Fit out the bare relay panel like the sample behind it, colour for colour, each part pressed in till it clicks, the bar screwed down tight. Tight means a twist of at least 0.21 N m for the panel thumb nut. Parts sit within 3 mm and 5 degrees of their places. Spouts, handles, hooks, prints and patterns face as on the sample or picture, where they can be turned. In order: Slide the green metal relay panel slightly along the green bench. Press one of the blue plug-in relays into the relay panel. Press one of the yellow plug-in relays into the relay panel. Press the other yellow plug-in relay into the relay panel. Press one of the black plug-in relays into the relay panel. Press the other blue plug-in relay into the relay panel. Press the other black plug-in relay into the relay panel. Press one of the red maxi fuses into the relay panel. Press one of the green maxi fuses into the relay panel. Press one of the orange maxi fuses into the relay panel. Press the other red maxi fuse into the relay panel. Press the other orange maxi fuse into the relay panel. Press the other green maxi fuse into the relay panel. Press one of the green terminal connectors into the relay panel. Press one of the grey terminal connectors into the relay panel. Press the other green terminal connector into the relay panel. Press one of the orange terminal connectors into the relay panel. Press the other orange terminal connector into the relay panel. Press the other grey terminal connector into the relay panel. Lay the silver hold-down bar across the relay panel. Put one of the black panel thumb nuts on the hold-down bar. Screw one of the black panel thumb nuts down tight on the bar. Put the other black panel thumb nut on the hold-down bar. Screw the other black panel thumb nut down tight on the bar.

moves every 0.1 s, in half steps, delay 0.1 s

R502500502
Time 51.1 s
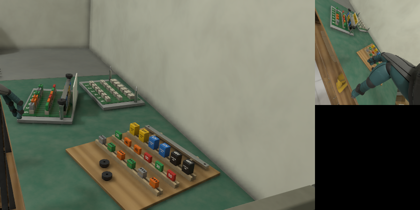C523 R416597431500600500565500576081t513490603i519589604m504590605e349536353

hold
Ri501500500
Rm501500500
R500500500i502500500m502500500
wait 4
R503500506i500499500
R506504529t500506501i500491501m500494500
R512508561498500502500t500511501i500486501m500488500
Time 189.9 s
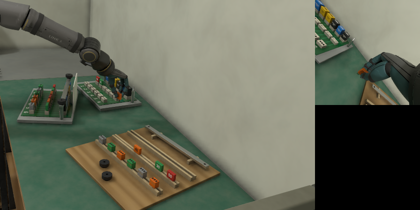C523 R475617547509599506580490559004t513531605i520548606m505548605e382546504

R463490627500504500500
R463492627500504500500
R463490627500504500500
R463490627502504500500
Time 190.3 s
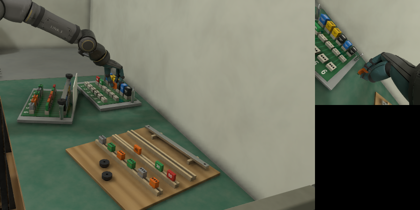C523 R469616569509599505582490557004t513531605i520548606m505548605e379546517

R463490627502504500500
R463492625500504500500
R463494625500504500500
R465508623500504500500
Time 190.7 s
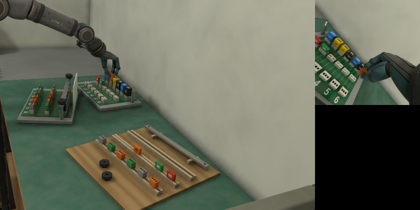C523 R462615591508599506583490555004t513531605i520548606m505548605e375550531

R467526616
R474550588500502498500
R482562556
R493550526
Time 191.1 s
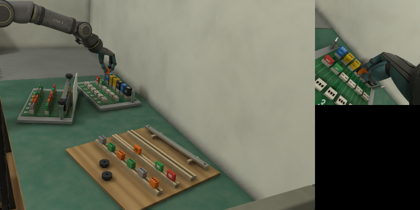C523 R457620609509599505584490553004t513531605i520548606m505548605e374559542

R498526509
hold
hold
hold
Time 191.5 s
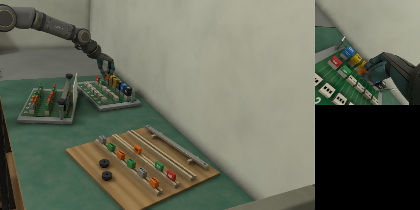C523 R456625612509599505584489553004t513531605i520548606m505548605e374561543

hold
hold
R501498496
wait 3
R495520497502502500500
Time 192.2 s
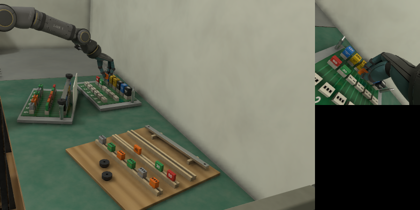C523 R456625611509599505584489553004t513531605i520548606m505548605e374560543

R491540498504504497500
R491552498
R496544499
R500528498
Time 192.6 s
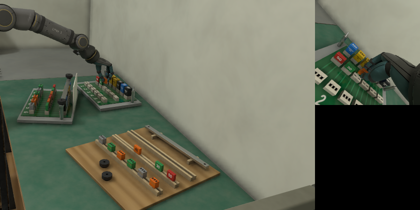C523 R455632611510599507585488552004t513531605i520548606m505548605e373561544

hold
Rt500512496
hold
hold
R502508500t502520491i498490496m500491495
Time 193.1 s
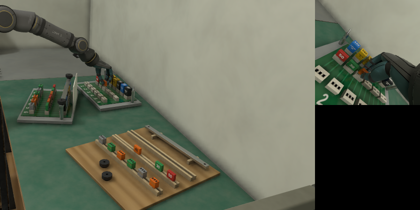C523 R455633611511599507585487552004t512531605i520548606m505548605e373562545

R502514500t504530484i497484493m499486492
R502522498t504532482i496483492m499485492
R500528498
R500530498i493485493
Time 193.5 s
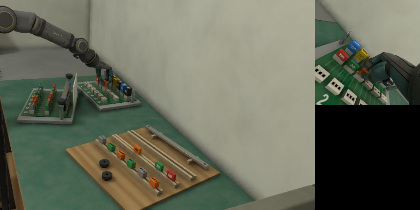C523 R455634611511599507585487552003t513531605i525546605m503547604e374563545

R500536498
hold
hold
hold
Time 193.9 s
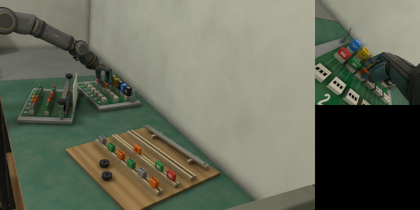C523 R455636611512599508585486551002t512532604i525546605m502547604e374564546

hold
R500514498
R500506498
R500500498
R500494498t503525488i493488495m502488494
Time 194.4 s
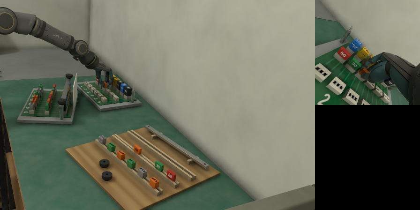C523 R455636611511599507585487551003t512532604i525547605m502547605e374564545

R500496498t501509497i497496499m501496498
R500498498500500500500t500499500i501500500m499500500
Rt500499500i502501500m499501500
R499492496t500498499i501501499m499501499
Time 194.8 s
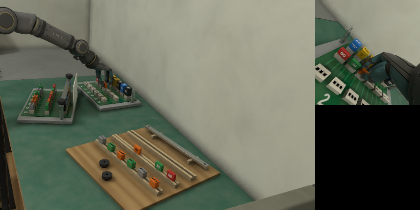C523 R455635611511599507585487551007t512530605i525549606m502549605e374563545

R501464494i500502499m500502499
R505434485t500494500i500506499m500505500
R516420454500498500500t500492501i498509500m500510500
R529428419498496502500i497507500m502507500
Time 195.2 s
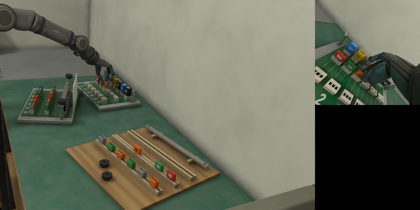C523 R456627609511599507585487552017t512525604i525554605m502555605e373558542

R541454386498496502500i497503500m502503500
R546476371498494502500i497500500m503499500
R548492367498494502500
R549498364499492504500i498500500
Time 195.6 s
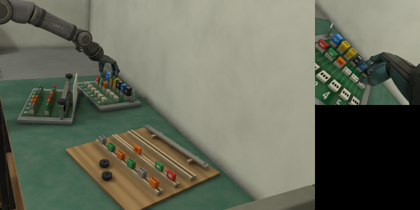C523 R463621589510599506583489554023t512522605i521557605m505557605e377550529

R549502364497492505500
R549502364497492505500
R549502364496492503500
R549502364498492502500
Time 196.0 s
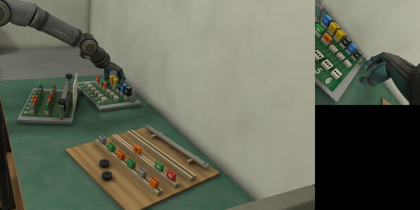C523 R472622566507600505581492558023t512521605i520557605m505557605e383549513

R551502364498492502500
R549502364499492504500
R549512364
R546520371498494502500
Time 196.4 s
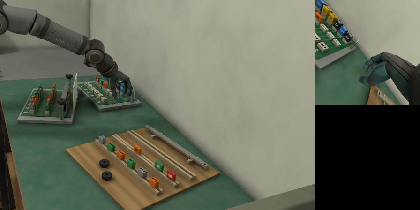C523 R480622543505600504578494562023t512521605i520557605m505557605e388553500

R537540395498496502500
R526554424
R515546460
R507526482
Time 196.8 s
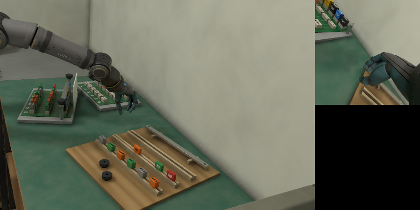C523 R485630528504600504577495564023t512521605i520557605m505557605e392561492

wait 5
R500500502
hold
R500500502500498500500
hold
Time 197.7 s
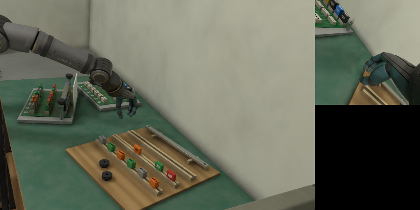C523 R486631528504600504577495563023t512521605i520557605m505557605e393562492

hold
hold
B500497500
B500490500
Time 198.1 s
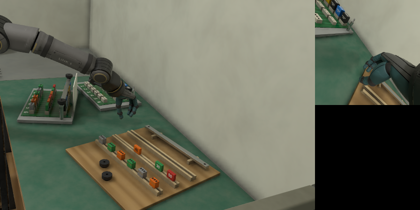C523 R486631528504600503577495564023t512521605i520557605m505557605e393562492

B500479500
B500467500
B500456500
B500447500
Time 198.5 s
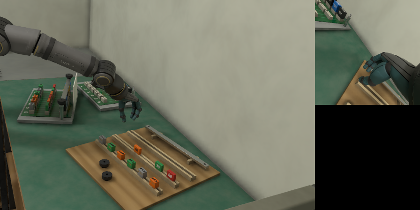C523 R491631517504600503577495564023t512521605i520557605m505557605e398562481

B501440500
B501434500
B500430500
B500428500
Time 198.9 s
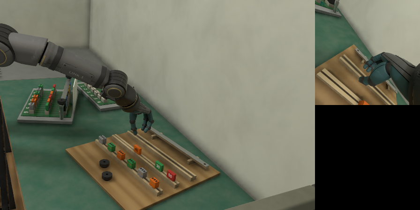C523 R503631494504600503577495564023t512521605i520557605m505557605e410562459

B500429500
B501431500
B500435500
B500441500
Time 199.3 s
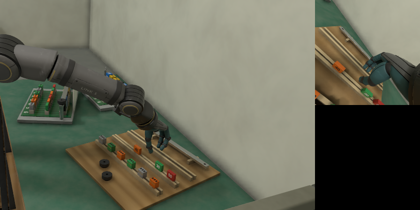C523 R516631469504600504577495564023t512521605i520557605m505557605e423562434

B500449500
B501459500
B501470500
B500481500
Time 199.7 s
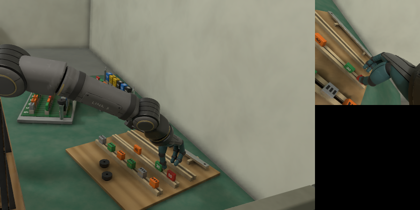C523 R524631453504600504577495564023t512521605i520557605m505557605e431562418

hold
hold
hold
hold
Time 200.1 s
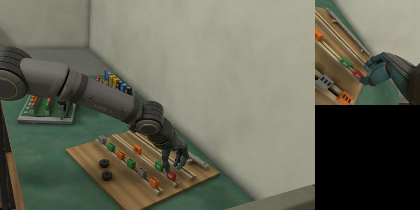C523 R525631452504600504577495564023t512521605i520557605m505557605e432562416

hold
R502514502
R503528506
R503536506
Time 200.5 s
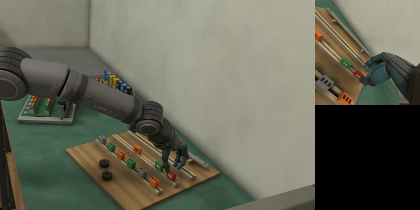C523 R525633452504600504577495564023t512521605i520557605m505557605e432563416

R501532504
R500520500
hold
R500502500
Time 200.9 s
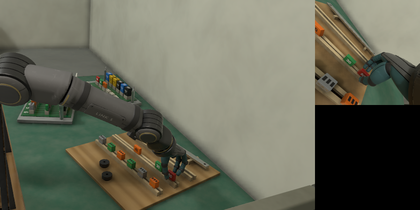C523 R525637452504600504577495564023t512521605i520557605m505557605e433565416

Rt501504499i500499500m500498500
Rt501506499i500496500m500496500
Rt500506500
Ri500496500m500496500
Rt500503500i500496500m500496500
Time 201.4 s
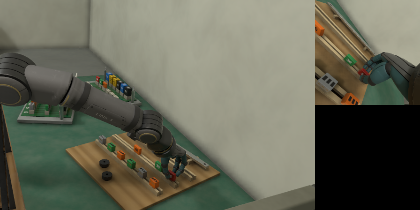C523 R525637452504600504577495564015t513527604i520554605m505554605e433565416

Rt500504500i500496500m500496500
Rt500505500i500496500m500496500
Ri500496500m500496500
Rt500499500i500496500m501500500
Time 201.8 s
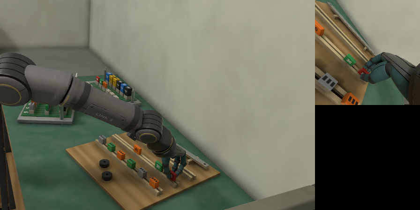C523 R525637452504600504577495564007t513530605i520550605m505549605e433565416

Rt500503499i499500500m500499500
Rt501508497i499499499m500498498
Rt501513496i499498499m499496498
Ri499496498m500495498
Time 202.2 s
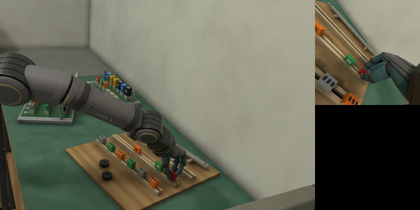C523 R525637452504600504577495564006t513531604i520549605m505549605e433565416

Ri499495498
hold
hold
R498470502
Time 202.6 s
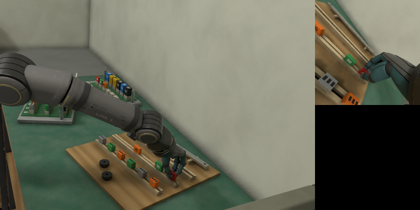C523 R525637452504600504577495564005t513532604i519549605m506549605e433565416

R496442511500502500500
R484424542
R470434575500504500500
R459454604500504500500
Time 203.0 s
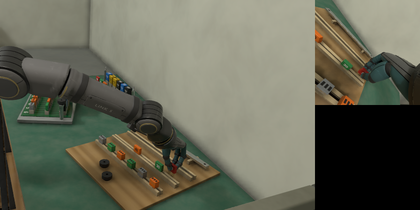C523 R524628456504600504577495563005t513532604i519549605m506549605e430558419

R454474619500504500500
R450488624500504500500
R449494626500506500500
R447494626500506500500
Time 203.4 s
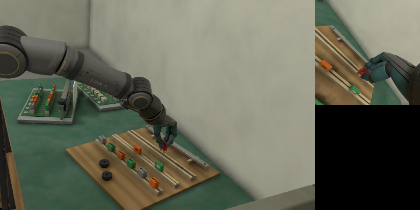C523 R516624476504600503579495562005t513532604i519549605m506549605e426552430

R447494626500506500500
R449494626500506500500
R449496626500506500500
R451494626500506500500
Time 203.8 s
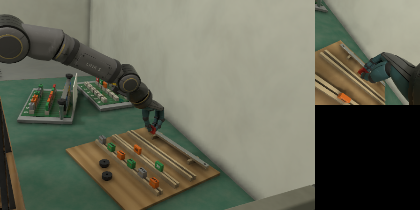C523 R507623497504600503581495558005t513532604i519549605m506549605e421550444

R451494626500506500500
R451494626500506500500
R449496626500506500500
R448496624
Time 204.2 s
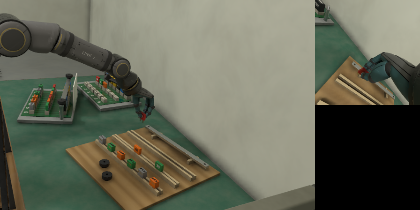C523 R498622519504600503583495556005t513532604i519549605m506549605e416553458

R450500622502504500500
R456506608
R464514588i500496499m499494497
R476512556500502500500
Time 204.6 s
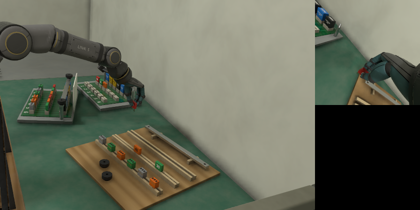C523 R490623539504600503584495554005t513532604i519549605m506549605e412562469

hold
hold
hold
R502500498
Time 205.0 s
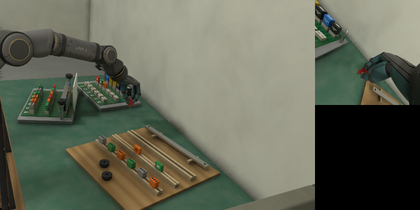C523 R488624544504600503585495553005t513532604i520549605m505549605e412564471

B500501500
B500507500
B501518500
B502532500
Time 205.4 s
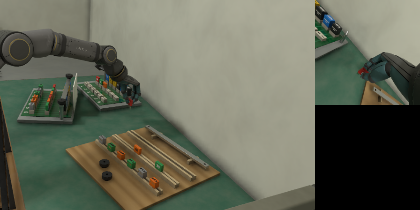C523 R487624546504600503585495553005t513532604i520549605m505549605e410564474

B503545500
B503555501
B503562501
B503567501
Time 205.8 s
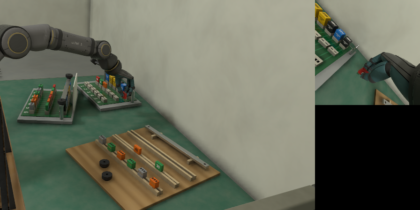C523 R478624566504600503585495553005t513532604i520549605m505549605e402564493

B503569500
B503567500
B503562501
B503554501
